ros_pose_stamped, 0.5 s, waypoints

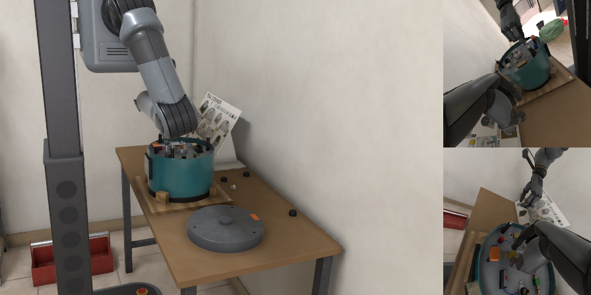R 242 69 218, 0 1 -100, 50 87 1, 7, tips 16 30 124, 25 63 125, 6 44 68, -13 41 60. L 331 330 203, 0 0 -100, -17 99 0, 22, tips 17 -28 123, 25 -66 124, 6 -66 124, -13 -41 67. Base. Camera -116 -1300 682, 36 87 -33, 93 -37 5
right_pose: {position: {x: 0.2418, y: 0.0688, z: 0.2180}, orientation: {x: 0.258, y: 0.966, z: 0.004, w: 0.001}}
right_gripper: {position: 0.0066}
right_thumb: {thumb_x: 0.0158, thumb_y: 0.0301, thumb_z: 0.1237}
right_index: {index_x: 0.0249, index_y: 0.0625, index_z: 0.1250}
right_middle: {middle_x: 0.0056, middle_y: 0.0439, middle_z: 0.0682}
right_ring: {ring_x: -0.0133, ring_y: 0.0409, ring_z: 0.0603}
left_pose: {position: {x: 0.3313, y: 0.3303, z: 0.2032}, orientation: {x: -0.084, y: 0.996, z: 0.001, w: 0.000}}
left_gripper: {position: 0.0221}
left_thumb: {thumb_x: 0.0168, thumb_y: -0.0275, thumb_z: 0.1230}
left_index: {index_x: 0.0253, index_y: -0.0662, index_z: 0.1244}
left_middle: {middle_x: 0.0056, middle_y: -0.0661, middle_z: 0.1241}
left_ring: {ring_x: -0.0131, ring_y: -0.0405, ring_z: 0.0666}
base: {forward: 0.0000, left: 0.0000, turn_left: 0.000}

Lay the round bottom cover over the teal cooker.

right_pose: {position: {x: 0.2413, y: 0.0686, z: 0.2486}, orientation: {x: 0.258, y: 0.966, z: 0.004, w: 0.001}}
right_gripper: {position: 0.0069}
right_thumb: {thumb_x: 0.0159, thumb_y: 0.0308, thumb_z: 0.1236}
right_index: {index_x: 0.0247, index_y: 0.0621, index_z: 0.1249}
right_middle: {middle_x: 0.0056, middle_y: 0.0438, middle_z: 0.0746}
right_ring: {ring_x: -0.0131, ring_y: 0.0401, ring_z: 0.0666}
left_pose: {position: {x: 0.3311, y: 0.3300, z: 0.2033}, orientation: {x: -0.084, y: 0.996, z: 0.001, w: 0.000}}
left_gripper: {position: 0.0217}
left_thumb: {thumb_x: 0.0169, thumb_y: -0.0279, thumb_z: 0.1231}
left_index: {index_x: 0.0252, index_y: -0.0664, index_z: 0.1240}
left_middle: {middle_x: 0.0056, middle_y: -0.0662, middle_z: 0.1241}
left_ring: {ring_x: -0.0132, ring_y: -0.0405, ring_z: 0.0667}
base: {forward: 0.0001, left: 0.0000, turn_left: 0.000}
